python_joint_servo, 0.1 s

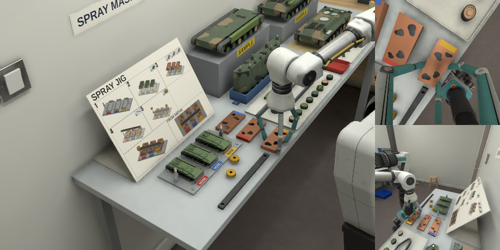R joints 106 60 -115 139 82 -76 -112, 426 -205 814, 0 0 -100, -98 -19 0, 58, tips 0 -40 199, 27 18 199, -27 19 199. Torso joints 283. Base. Camera -201 721 1745, 60 -52 -61, -69 -72 -5
arm.servo_j([1.856, 1.046, -2.012, 2.432, 1.424, -1.322, -1.950])
arm.gripper.move(0.058)
arm.move_thumb(0.000, -0.040, 0.199)
arm.move_index(0.027, 0.018, 0.199)
arm.move_middle(-0.027, 0.019, 0.199)
torso.move(0.283)
base.move(0.000, 0.000, 0.000)

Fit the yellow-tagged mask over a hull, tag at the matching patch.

arm.servo_j([1.885, 0.973, -1.958, 2.379, 1.507, -1.344, -1.738])
arm.gripper.move(0.043)
arm.move_thumb(0.000, -0.026, 0.197)
arm.move_index(0.024, 0.008, 0.197)
arm.move_middle(-0.025, 0.008, 0.198)
